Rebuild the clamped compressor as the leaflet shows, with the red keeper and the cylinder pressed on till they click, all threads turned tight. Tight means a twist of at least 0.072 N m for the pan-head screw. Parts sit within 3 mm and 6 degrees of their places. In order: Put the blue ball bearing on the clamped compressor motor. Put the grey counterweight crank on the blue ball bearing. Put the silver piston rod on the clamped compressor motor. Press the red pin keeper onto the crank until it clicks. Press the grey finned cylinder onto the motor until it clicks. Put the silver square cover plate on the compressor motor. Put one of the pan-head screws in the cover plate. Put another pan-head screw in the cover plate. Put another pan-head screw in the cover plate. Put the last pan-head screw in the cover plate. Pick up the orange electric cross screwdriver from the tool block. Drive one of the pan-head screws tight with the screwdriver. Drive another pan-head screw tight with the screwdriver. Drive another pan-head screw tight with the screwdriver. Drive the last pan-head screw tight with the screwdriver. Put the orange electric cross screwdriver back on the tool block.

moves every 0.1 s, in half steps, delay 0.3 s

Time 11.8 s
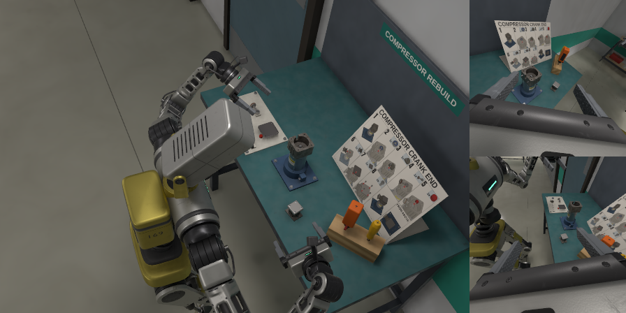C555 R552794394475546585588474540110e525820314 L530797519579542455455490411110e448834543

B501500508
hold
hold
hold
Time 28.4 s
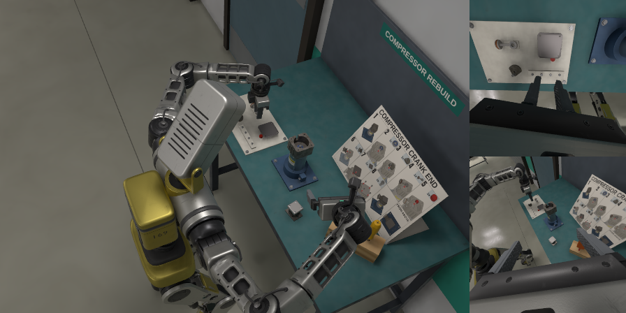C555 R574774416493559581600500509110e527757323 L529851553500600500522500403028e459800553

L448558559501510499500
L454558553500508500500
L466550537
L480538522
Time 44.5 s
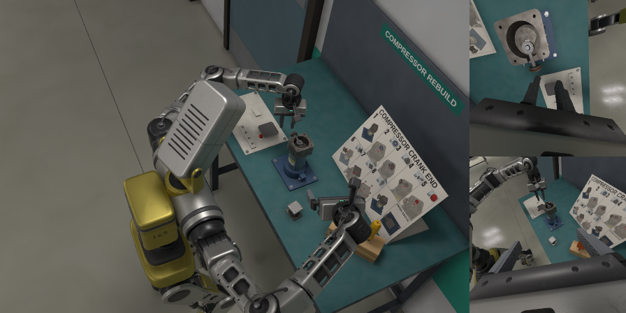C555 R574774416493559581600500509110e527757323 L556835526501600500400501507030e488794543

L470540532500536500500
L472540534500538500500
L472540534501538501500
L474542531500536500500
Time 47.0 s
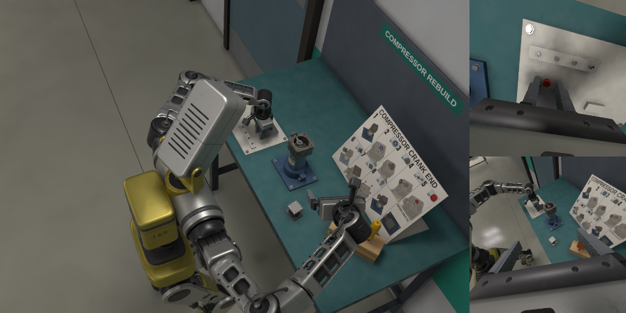C555 R574774416493559581600500509110e527757323 L535881549500600499457501590030e465810551

L500500500500500500470
hold
hold
hold
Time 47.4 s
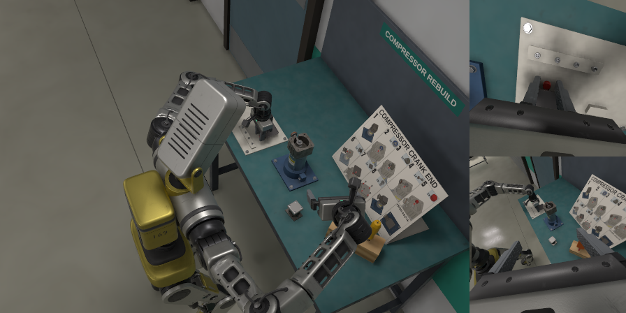C555 R574774416493559581600500509110e527757323 L535883549500600499457501590029e465810550

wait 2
L493500496
L487496493
L490478496
L497460497500498500500
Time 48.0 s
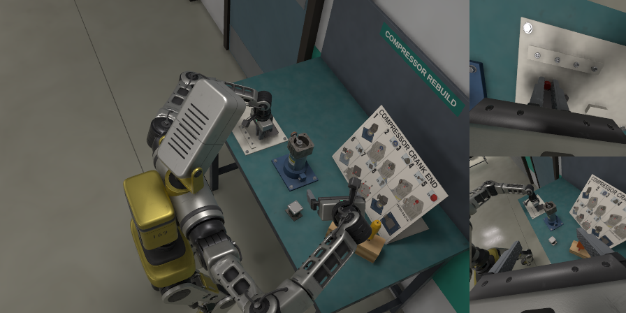C555 R574774416493559581600500509110e527757323 L535883549500600499457501590015e465810550

L501446499500488500500
L504440496500478500500
L507438493500470500500
L510442490500466500500
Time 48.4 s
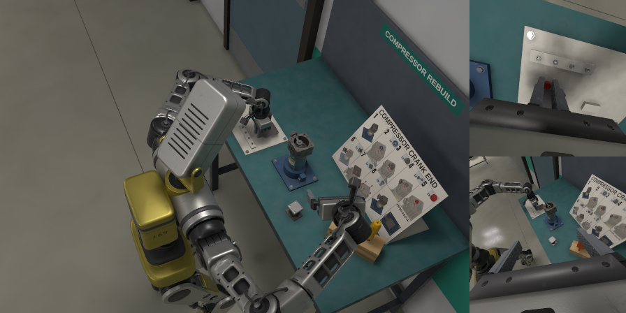C555 R574774416493559581600500509110e527757323 L533877548500600500456501590015e462809551

L514442485500464500500
L518444481499464501500
L519446479499462501500
L522450477500462500500
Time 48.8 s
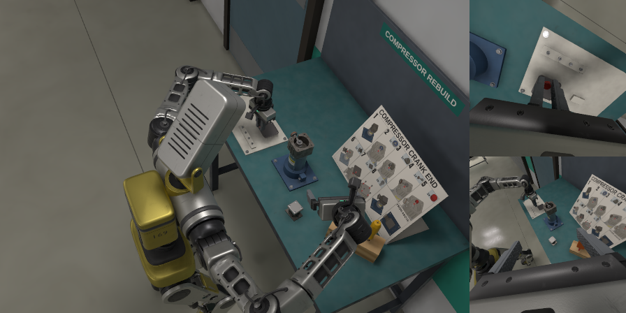C555 R574774416493559581600500509110e527757323 L535865547501600500439501579015e462805552

L526452472500464500500
L529454472500464500500
L530458471500462500500
L531462466500462500500e535480489
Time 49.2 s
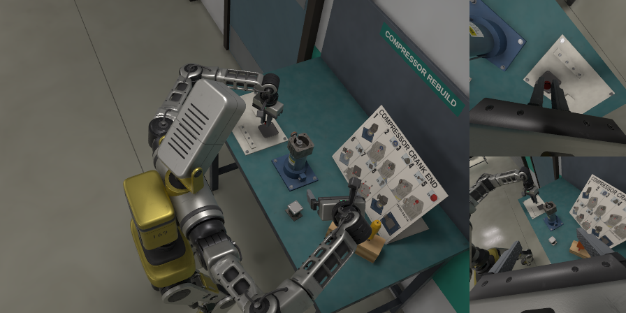C555 R574774416493559581600500509110e527757323 L540851541500600500417501555015e467801551

L534464463500464500500
L534466463500464500500
L535468462500464500500
L537472460500464500500
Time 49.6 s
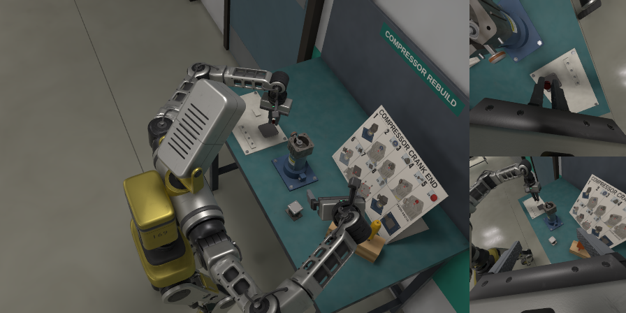C555 R574774416493559581600500509110e527757323 L546842534500600500405500530015e475798549

L538476459499462499500
L539480457499462499500
L539484457500464500500
L542486457500464500500
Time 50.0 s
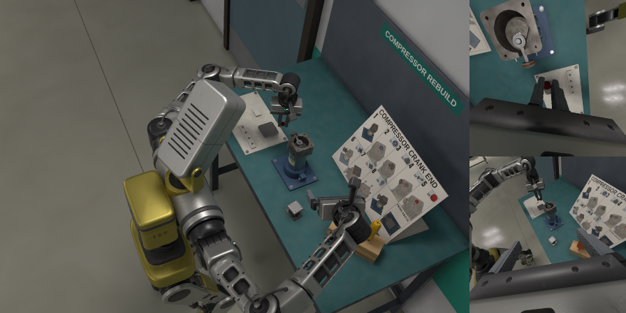C555 R574774416493559581600500509110e527757323 L554835526500600500400500502015e485794545

L541492459501464499500
L537500460501466499500
L530512468500474500500
L523522475500484500500
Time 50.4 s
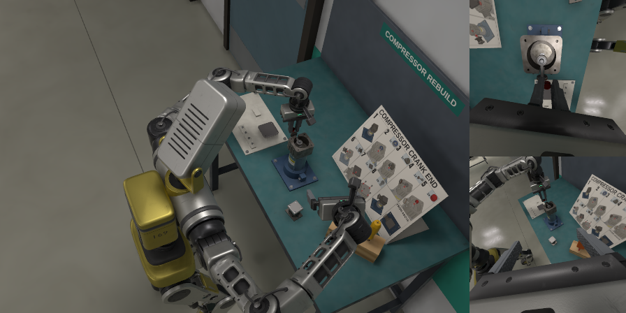C555 R574774416493559581600500509110e527757323 L564832516500600500403500474015e495792538

L512516487499492499500
hold
L500500500500500500500
hold
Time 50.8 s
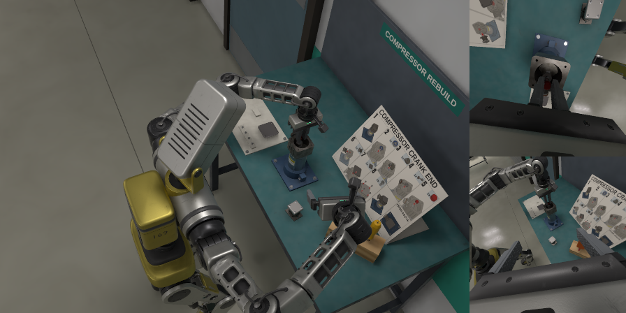C555 R574774416493559581600500509110e527757323 L569835510500600500409500458015e501793532

L500500500
hold
L500500500
L500508500
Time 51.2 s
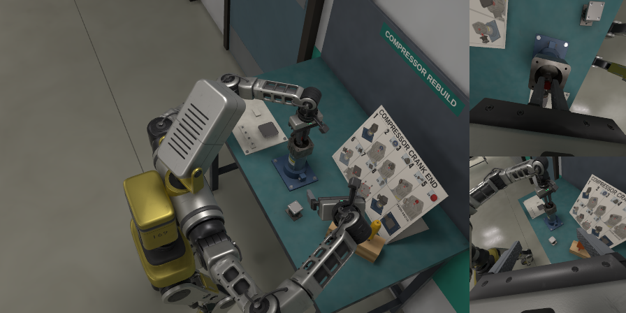C555 R574774416493559581600500509110e527757323 L570835510500600500410500457015e502793532

L500516500503500500500
L500520500
L500520500
L499522501
L499522501
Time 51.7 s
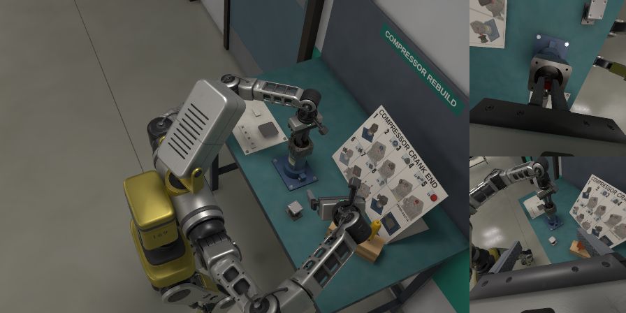C555 R574774416493559581600500509110e527757323 L570837510501600501410501457015e502794532

L500526500
L500534500
hold
L500534500
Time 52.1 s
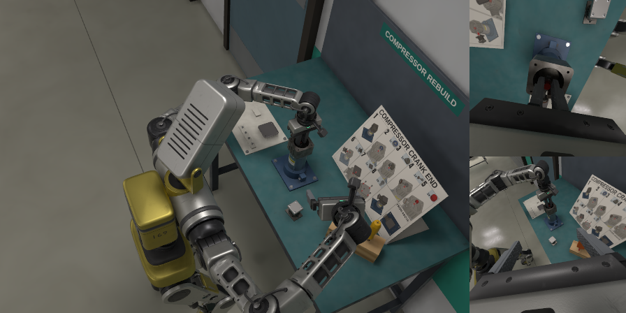C555 R574774416493559581600500509110e527757323 L570840510501600502410502457015e501795532

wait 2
R506500503 L500524500
L500512500
L500502500
L500494500
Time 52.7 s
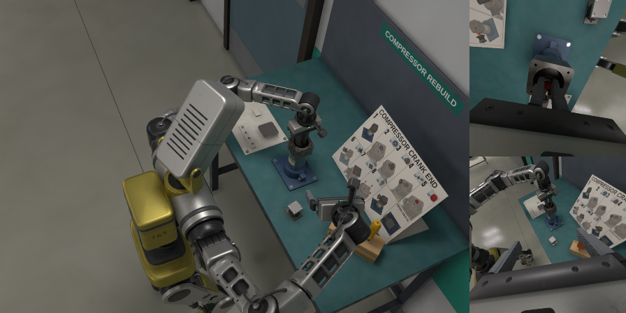C555 R574774416493559581600500509110e527757323 L570840510502600502410502457015e502795532

hold
L500494500
hold
hold
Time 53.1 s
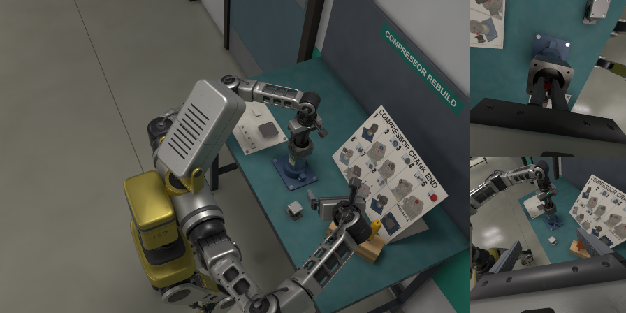C555 R575774416493559581600500509110e527757323 L570840510501600501410501457015e502795532

hold
L500504500
L500506500500500500510
L500504500500500500505
L500500500
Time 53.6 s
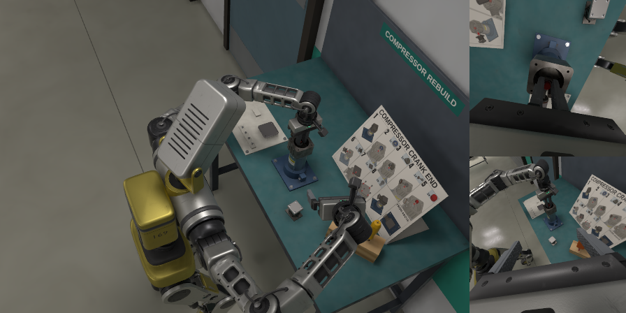C555 R575774416493559581600500509110e527757323 L570839510500600501410501457015e502795532

L500486500
L496470496
L479456481496500499500
L460454463488498495500
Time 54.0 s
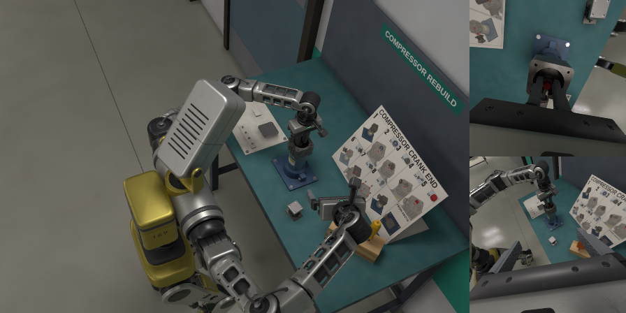C555 R574774416493559581600500509110e527757323 L570840510501600501410501457020e502795532

L447472445481496488500
L441498432475494485540
L443518426470492486540
L449528423468492484534
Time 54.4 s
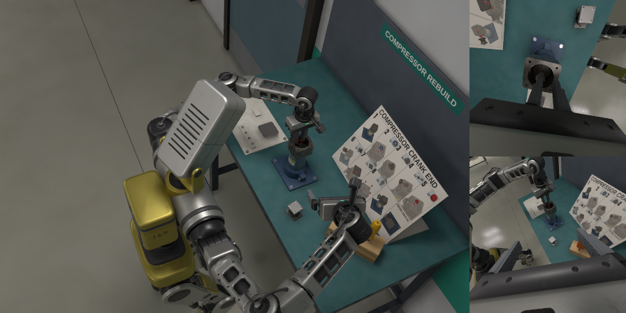C555 R575774416493559581600500509110e528757323 L565831505503600497410501457020e499792534

L460540422470494483500
L470552423471494484500
L486560427470492486500
L503566432468492484500e477554501
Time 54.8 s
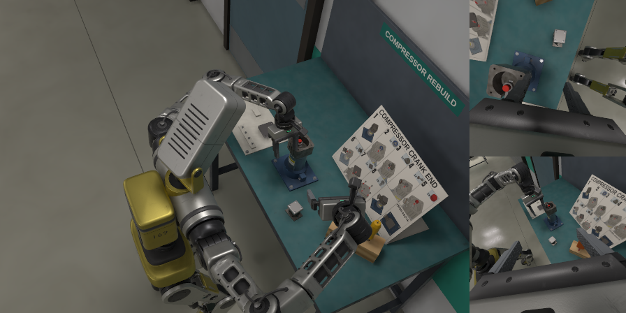C555 R574774416493559581600500509110e528757323 L553833490515596478413503452066e488800542

L523570442470494483500
L538570453470494483500
L550566464474494484500
L554562474478494488500
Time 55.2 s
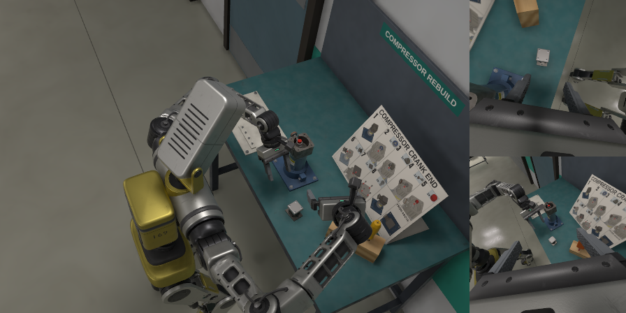C555 R574774416493559581600500509110e527757323 L550844475527588461415502447066e482811544

L545550481487496493500
L531536490496500496500
L517520497500500497500
hold
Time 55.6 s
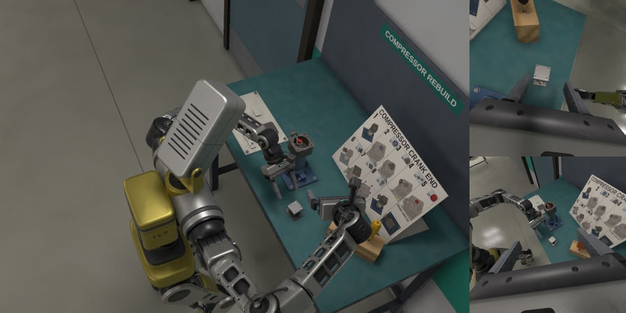C555 R574774416493559581600500509110e527757323 L558859466539574445418501443066e481824540

hold
hold
L507514493
L512528484
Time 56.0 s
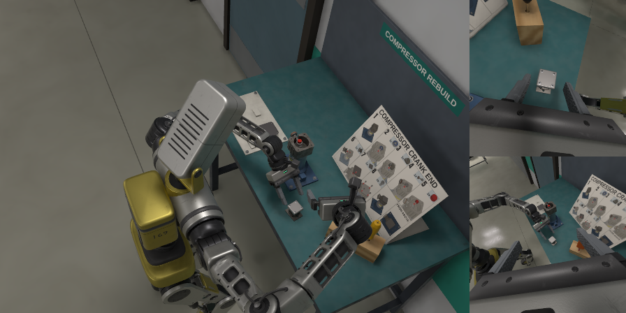C555 R574774416493559581600500509110e527757323 L564866463541571442419500442066e483827537

L513536480
L513538480
L511532483
L508522488
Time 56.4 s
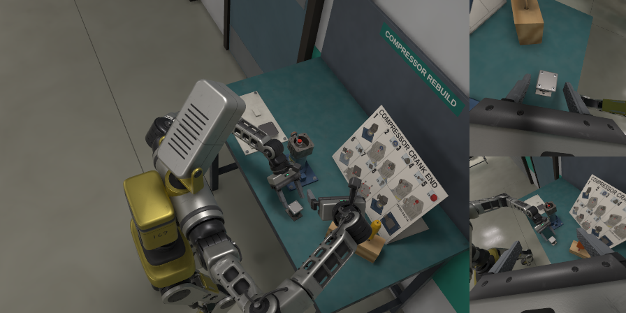C555 R574774416493559581600500509110e527757323 L566870461541571443419500442066e484829536

L505512494
L501506499
hold
hold
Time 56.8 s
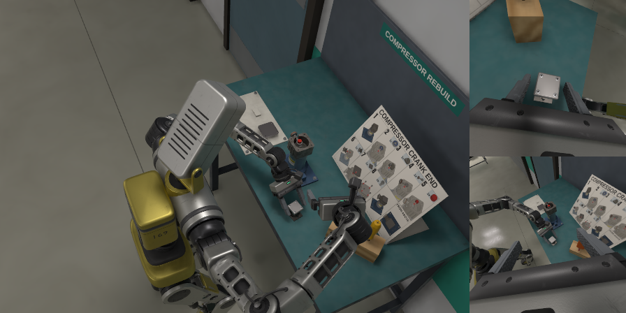C555 R574774416493559581600500509110e527757323 L568876458541571443419500442066e487832532

L500500500500498500460
L500500500500498500460
L500500500500500500460
L500500500500500500490
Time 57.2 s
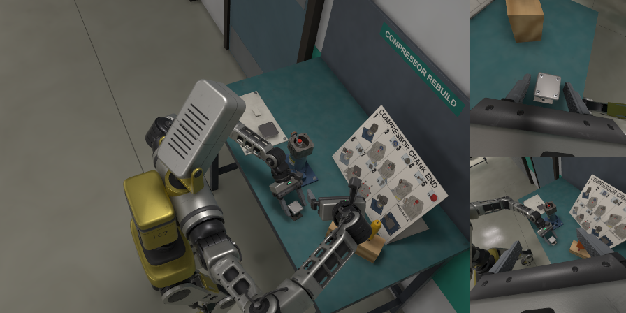C555 R574774416493559581600500509110e527757323 L568876458542571443419500442065e487833532

L500500500500500500490
L500500500500500500490
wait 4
L500480500
L496460502499500501500
L481454515492494503500
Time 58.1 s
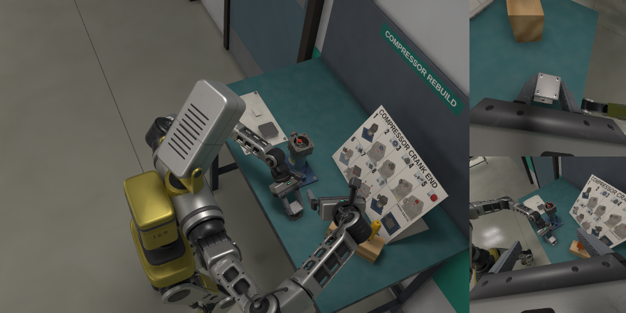C555 R574774416493559581600500509110e527757323 L568876458542571443419501441043e487833532

L464458527483488503500
L456464533475484507500
L456472536471482508500
L460476540469482507500
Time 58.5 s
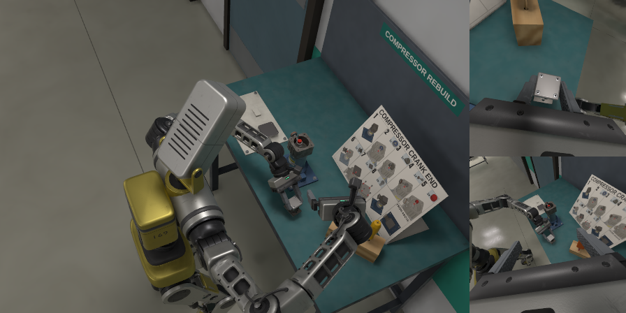C555 R575774416493559581600500509110e527757323 L565868460543569441421497439043e485830534

L462478544469480507500
L464480545471480508500
L465480547471480508500
L469480551469480507500
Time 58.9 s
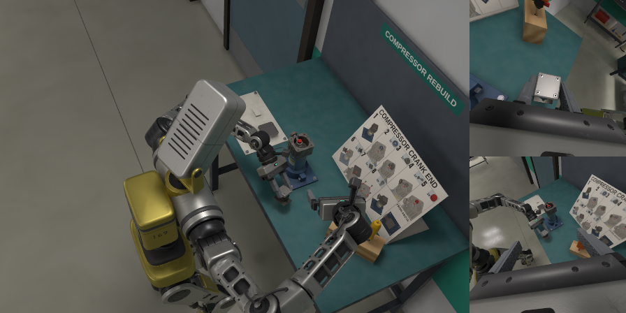C555 R575774416493559581600500509110e527757323 L556862468548557434431478431043e470830542

L471480552469480507500
L475482553469480507500
L478482556469482507500
L481482559471482508500
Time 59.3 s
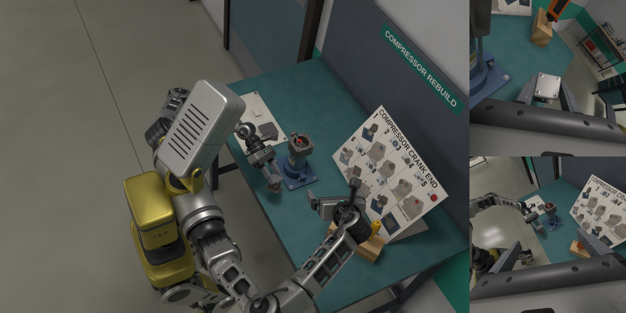C555 R574774416493559581600500509110e528757323 L549858478555546430442460428043e453828546

L484482559469480510500
L488484560468480508500
L490484561469480507500
L494482563471480508500
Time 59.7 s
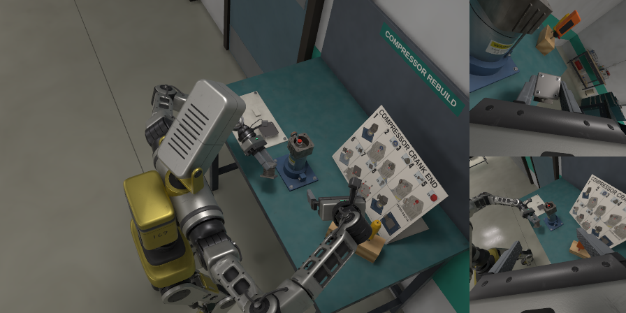C555 R574774416493559581600500509110e527757323 L543854492564532430458439433043e440825547

L498482564471480508500
L504484564469480507500
L507486563468480508500
L510486563468480508500
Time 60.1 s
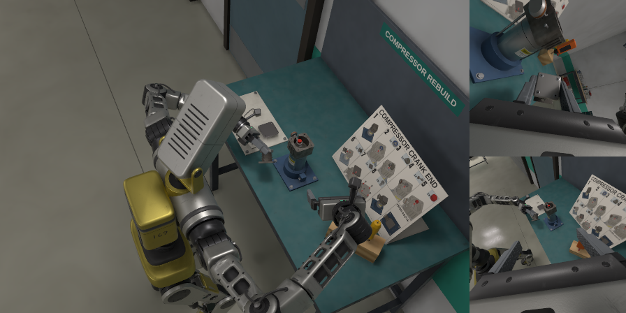C555 R574774416493559581600500509110e527757323 L541851504572522434470424442043e431823546

L514484565469480507500
L521486563471480508500
L528486561471480508500
L535486557469480507500
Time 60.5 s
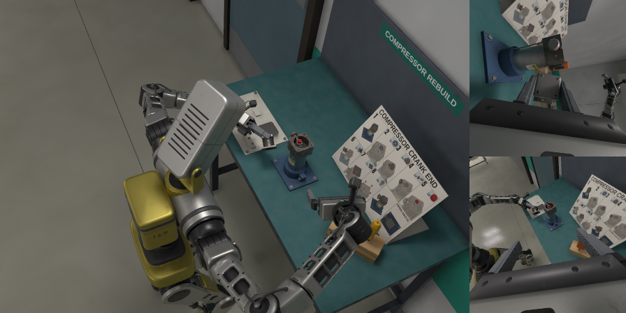C555 R574774416493559581600500509110e527757323 L542847519581511442483411459043e428823545

L540488548469480507500
L548488534472480507500
L550490516473482508500
L544494494480486506500
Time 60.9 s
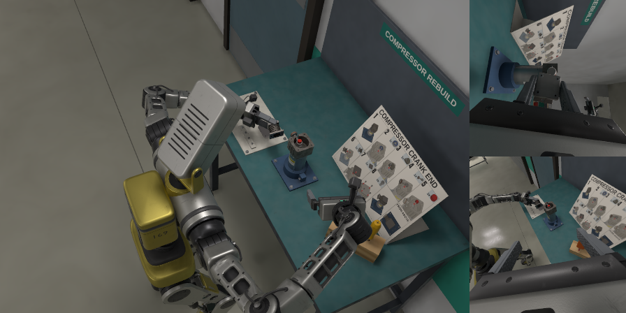C555 R574774416493559581600500509110e527757323 L549844534589503455494402482043e431825545

L533496476489490503500
L518498481
hold
L499500499
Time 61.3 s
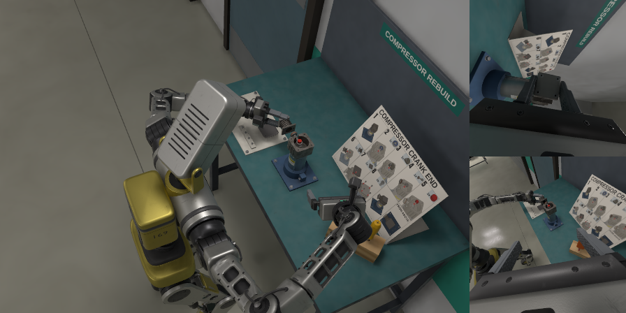C555 R575774416493559581600500509110e527757323 L559842535594501465500400498043e437829545

hold
L500500500499500499500
hold
hold
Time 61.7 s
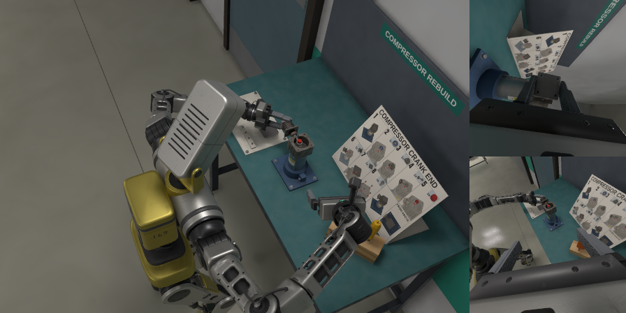C555 R574774416493559581600500509110e527757323 L561842534594501466500400499043e438830544

L503498494500500503500
L507498487502500504500
L509498481
L510498477
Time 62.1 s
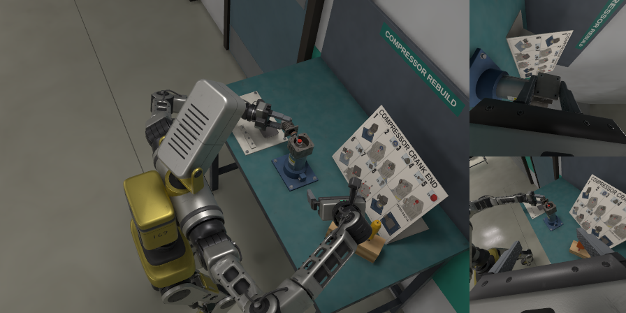C555 R574774416493559581600500509110e527757323 L561842534594500467500400500043e438831544

L512500475
L512500475
L512500478
L513498480
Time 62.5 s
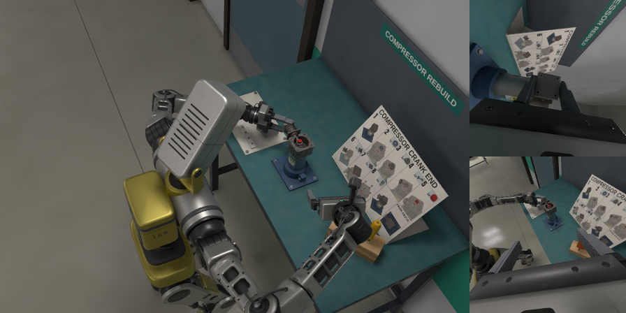C555 R574774416493559581600500509110e527757323 L563842529594502467502400499043e440830545

L516498480
L522498474
R504502496 L523498472
R505502494
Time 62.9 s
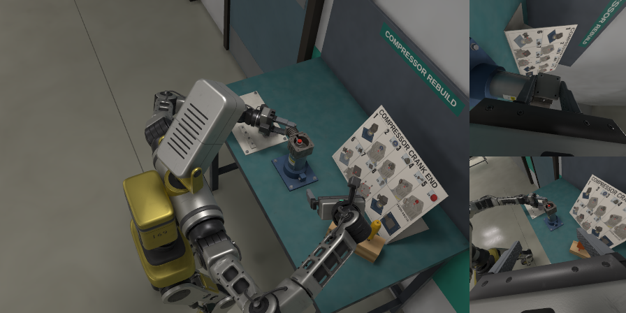C555 R574773417493559581600500509110e528757323 L565842526594502467502400499044e441831544

R507504493
hold
hold
hold
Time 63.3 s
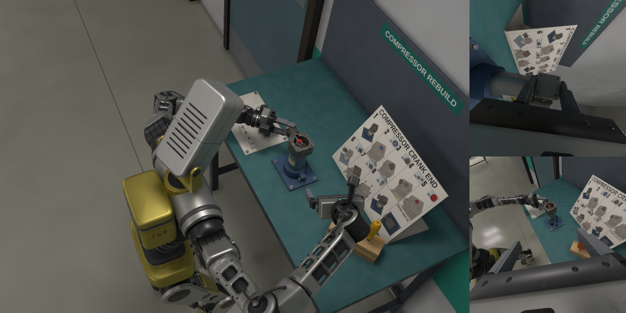C555 R574773417493559580600500509110e527757323 L565842526595502468502400499044e442832544

R506502497 L516498482
L508498491
R504502498 L503498497
L497498500
L499498501
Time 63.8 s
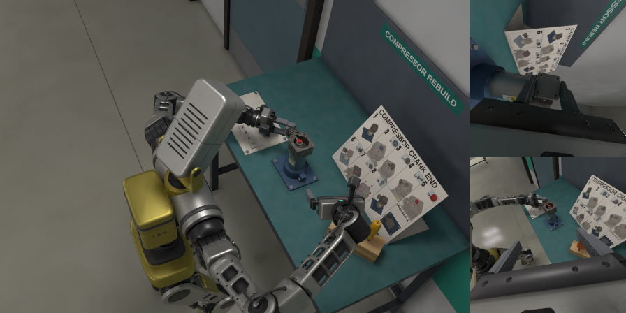C555 R574773416493559581600500509110e527757323 L565842526595502468502400499043e441832544

R499500501 L497498503
hold
hold
R500500500
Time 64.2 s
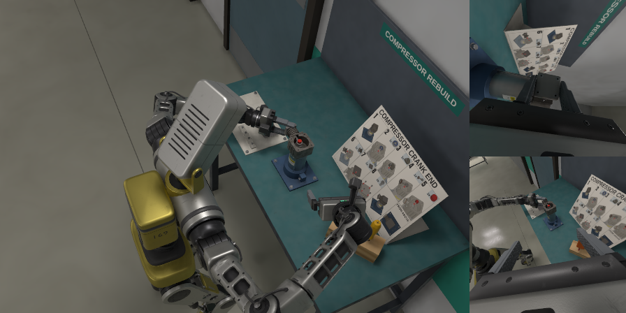C555 R575774416493559581600500509110e527757323 L565842526595502468502400499044e441832544

R500500497 L497498503
hold
L499498501
R499500501 L499500501500502500519
hold
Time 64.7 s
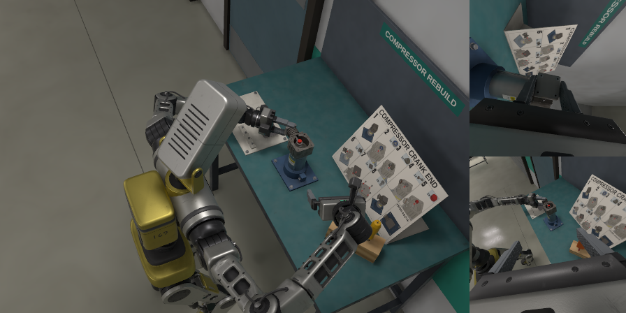C555 R575774416493559581600500509110e527757323 L565842526595502468502400500043e441832544

L499502499
hold
L497500500
L485500505
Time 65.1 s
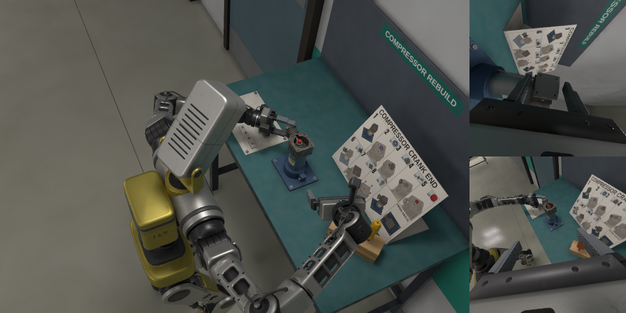C555 R574774416493559581600500509110e527757323 L564842526594502467501400500062e441832544

L471500511
L458500516
L454500517501500501500
L464506518513502507500
